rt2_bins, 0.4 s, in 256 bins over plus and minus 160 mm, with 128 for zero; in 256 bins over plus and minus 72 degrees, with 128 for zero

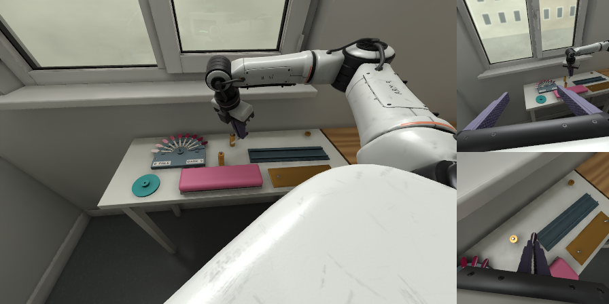R 455 -383 106, 4 -39 -92, -99 -10 0, 6. L 328 237 367, 70 -64 -33, -67 -74 2, 128. Base. Head -40 45. Camera 133 -52 467, 55 -45 -71, -64 -77 0

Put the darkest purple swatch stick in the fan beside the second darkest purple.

0 166 178 128 128 128 99 255 128 128 128 128 128 128 0 128 128 128 128 128
